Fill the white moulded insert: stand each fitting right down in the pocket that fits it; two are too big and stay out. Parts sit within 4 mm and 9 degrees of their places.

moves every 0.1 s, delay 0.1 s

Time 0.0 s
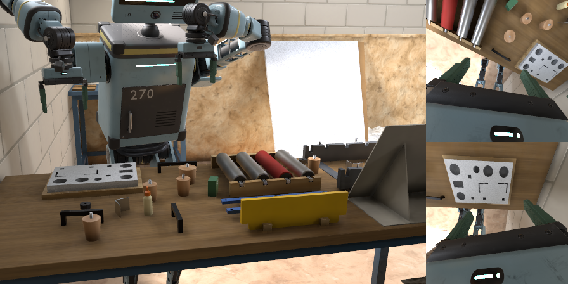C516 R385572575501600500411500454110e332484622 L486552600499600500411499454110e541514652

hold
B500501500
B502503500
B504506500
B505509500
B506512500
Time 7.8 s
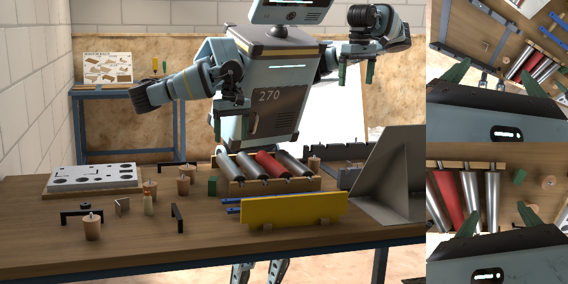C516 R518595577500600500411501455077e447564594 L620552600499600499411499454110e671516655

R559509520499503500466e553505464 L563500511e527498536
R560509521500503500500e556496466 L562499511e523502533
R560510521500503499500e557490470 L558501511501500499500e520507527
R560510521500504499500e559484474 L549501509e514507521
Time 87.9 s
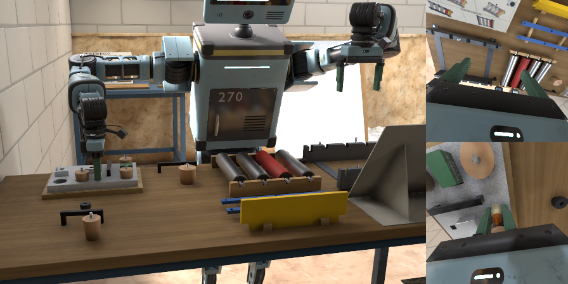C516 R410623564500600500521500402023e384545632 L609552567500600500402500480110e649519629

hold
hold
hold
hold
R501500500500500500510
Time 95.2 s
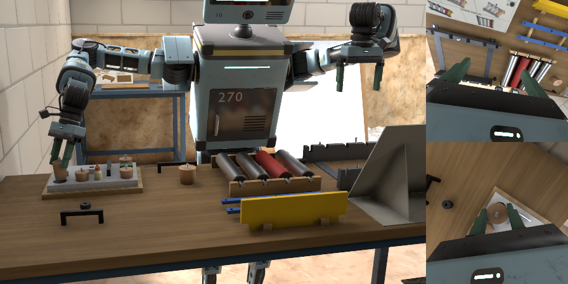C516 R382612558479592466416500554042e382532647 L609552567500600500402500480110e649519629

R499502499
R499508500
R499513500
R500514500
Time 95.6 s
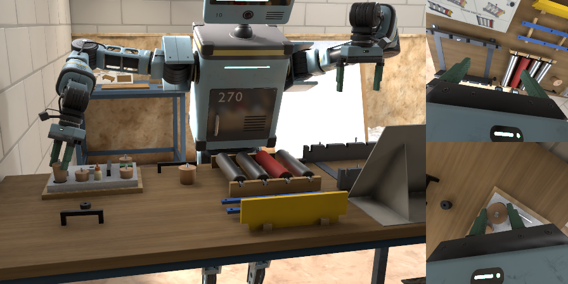C516 R382614558479592466416500554042e382533646 L609552567500600500402500480110e649519629

R500512500
R500510500
R500508499
R500505500
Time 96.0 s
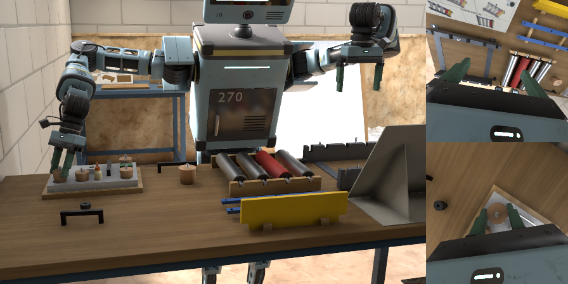C516 R382619558479592466416500554042e382534645 L609552567500600500402500480110e649519629

R500504500
hold
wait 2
R501501501
R501503501
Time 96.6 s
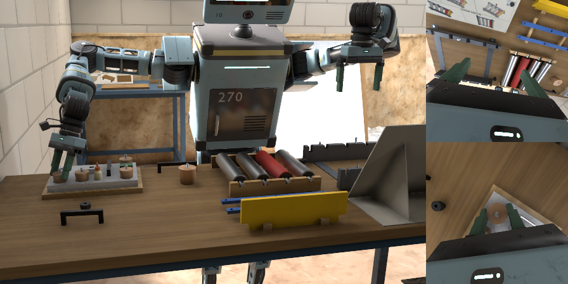C516 R381620558479592466416500554042e382535644 L609552567500600500402500480110e649519629

R501505500
R500500500500500500500
hold
hold
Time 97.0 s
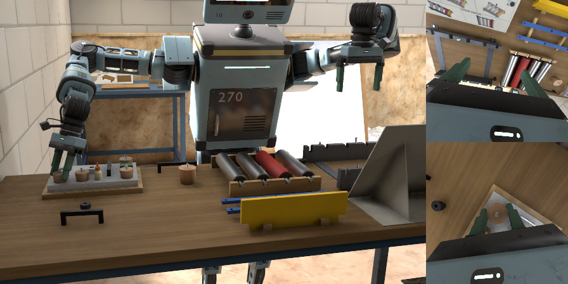C516 R382620558478591466416500554042e382535644 L609552567500600500402500480110e649519629

hold
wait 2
R500500500500500500511
hold
hold
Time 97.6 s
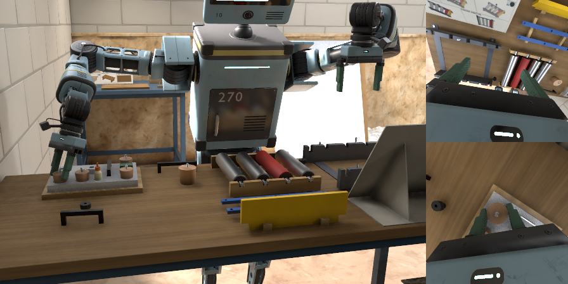C516 R382621558478591466416500554049e382535644 L609552567500600500402500480110e649519629

hold
hold
R500492500
R501482500
R504475495500503498500
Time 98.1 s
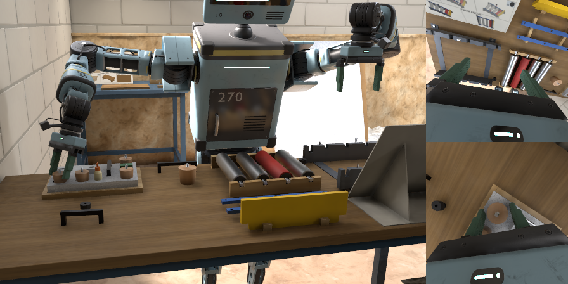C516 R382619558478591466416500554053e382534644 L609552567500600500402500480110e649519629

R509473486500506496481
R517481472500511492500
R525493459499516489500
R531499448499521486500
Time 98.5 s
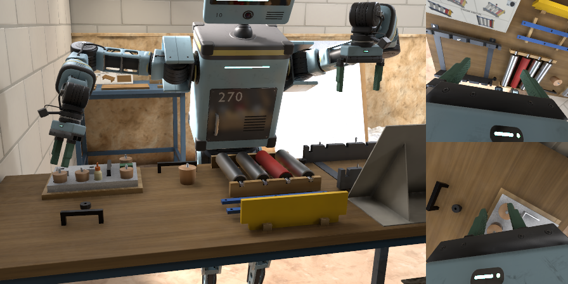C516 R386609551481593467422506562038e382536642 L609552567500600500402500480110e649519629

R533500445500525484500
R535501443501527483500
R535501444501527483500e531530442
R532501449501523486500
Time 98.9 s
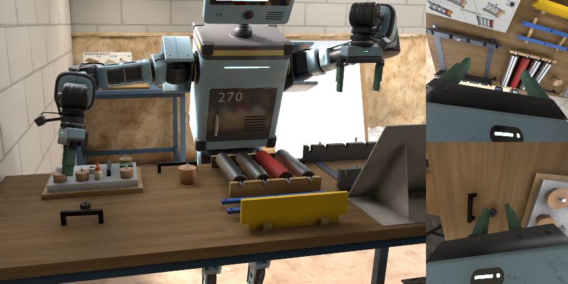C516 R400609528492596473452521585034e390554618 L609552567500600500402500480110e649519629

R527502456501518490500
R520512467501514493500
R512522479501509495500
R504524489500505497500
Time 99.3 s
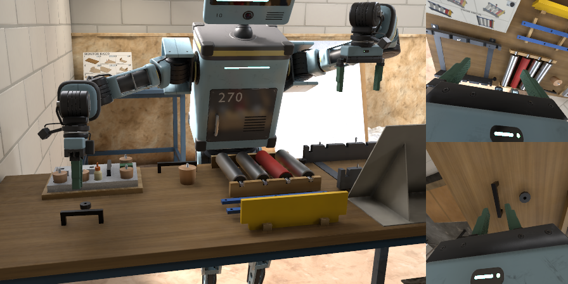C516 R412612509502597476483524596034e404561599 L609552567500600500402500480110e649519629

R500520496
R499512500
hold
hold
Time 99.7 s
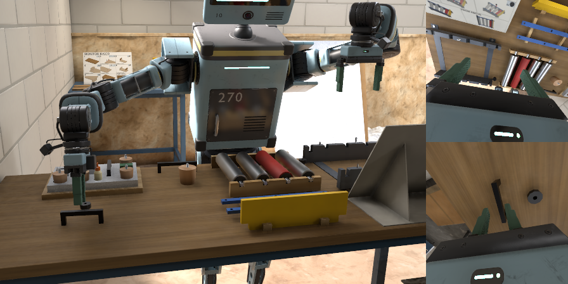C516 R413620506504597476488524596034e408564596 L609552567500600500402500480110e649519629

hold
hold
R501510499500499500500
R502519498500498500500
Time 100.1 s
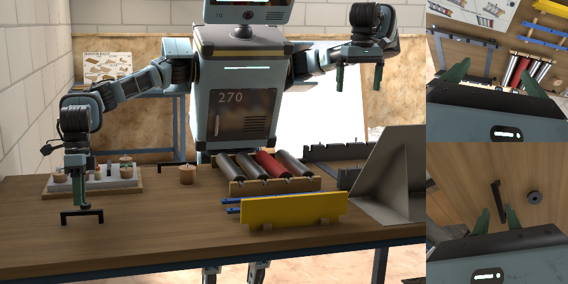C516 R413620506503597476487524596034e408564596 L609552567500600500402500480110e649519629

R502521498
R501516499
R500509500
R500503500
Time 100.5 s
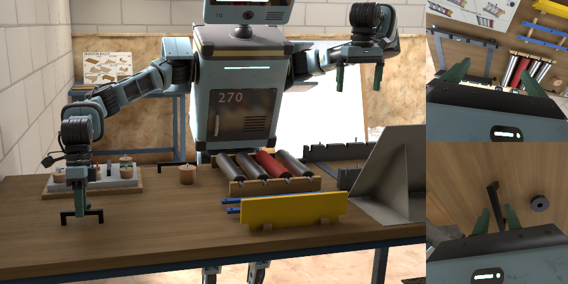C516 R414628505504597476486524596034e410567595 L609552567500600500402500480110e649519629

hold
R500500500500500500474
hold
hold
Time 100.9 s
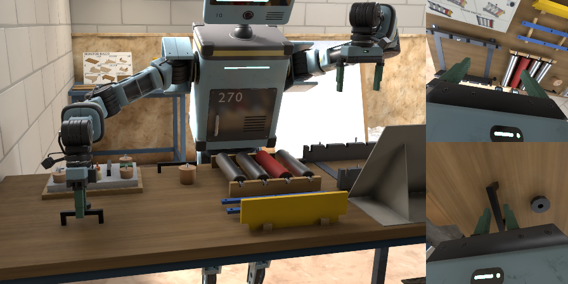C516 R414629505504597476486524596022e410568595 L609552567500600500402500480110e649519629

hold
hold
hold
R500490500500500500496
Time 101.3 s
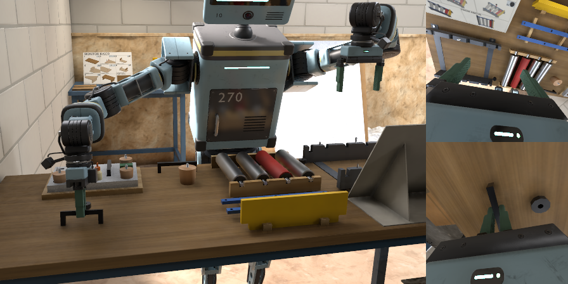C516 R414629505504597476486524596011e410568595 L609552567500600500402500480110e649519629

R500479501
R499464503
R497455507
R494451518502499501500e483478512
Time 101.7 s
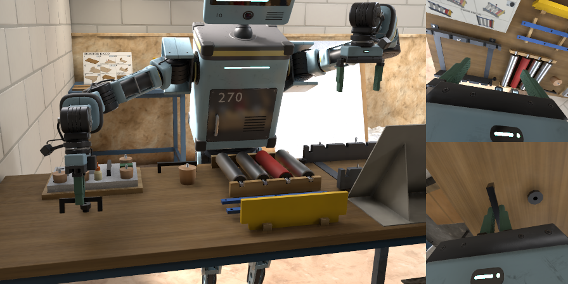C516 R413617506504597476486525596011e408565596 L609552567500600500402500480110e649519629

R490454530503499501500
R485465543504499500500
R481479553505499500500
R479489558505498501500
